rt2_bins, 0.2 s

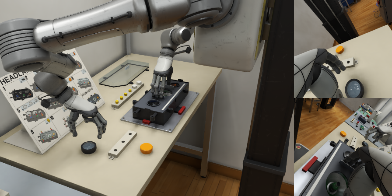R 347 -248 82, -2 0 -100, 0 100 0, 104, tips 9 -11 132, 25 116 133, 7 116 133, -11 115 131. L 471 172 71, 0 0 -100, 90 44 0, 72, tips 11 -7 134, 26 -95 136, 7 -95 135, -11 -43 72. Base. Camera -113 905 694, 38 -80 -47, -90 -43 -1

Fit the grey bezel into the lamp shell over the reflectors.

0 128 128 128 127 125 128 20 128 128 128 128 128 128 128 128 128 128 128 128 128 128 128 128 128 128 78 128 128 128 128 128 128 128 128 128 128 128 128 128 128 128
